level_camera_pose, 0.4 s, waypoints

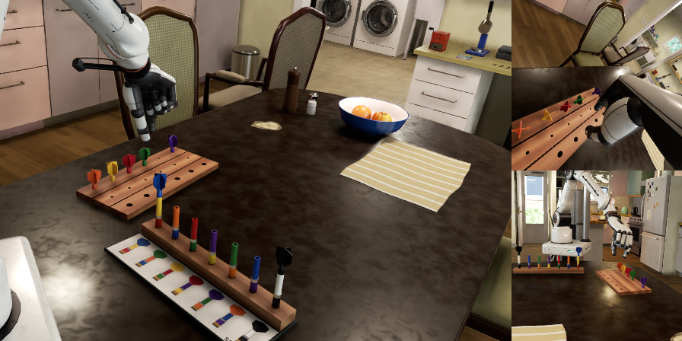R -217 504 1170, 18 98 -2, 4 1 100, 25, tips 21 34 177, 22 100 179, 9 62 105, -14 57 93, -30 55 85. Camera 659, 5 45 89, 99 -11 0
R446626543518598498504501600025t500500500i500500500m500500500r500500500l500500500

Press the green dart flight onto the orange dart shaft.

R440637562514599500504500600025i500500499m500501500l500500499
